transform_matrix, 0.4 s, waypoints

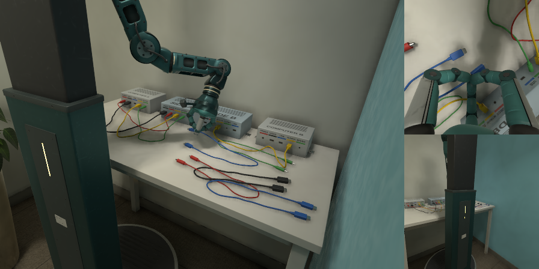R 268 -222 49, 6 32 -95, 94 31 16, 2, tips 0 -11 137, 5 3 134, -9 5 136. Base. Camera -530 -605 454, 82 37 -43, 43 -90 5
matrix: -0.341 0.939 0.057 0.268 0.897 0.306 0.319 -0.222 0.282 0.160 -0.946 0.049; gripper: 0.002; thumb: 0.000 -0.011 0.137; index: 0.005 0.003 0.134; middle: -0.009 0.005 0.136
base: 0.000 0.000 0.000

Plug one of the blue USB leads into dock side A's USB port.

matrix: -0.055 0.951 0.303 0.281 0.984 -0.001 0.179 -0.178 0.171 0.308 -0.936 0.072; gripper: 0.000; thumb: 0.000 -0.002 0.131; index: -0.002 -0.001 0.129; middle: 0.002 -0.001 0.128
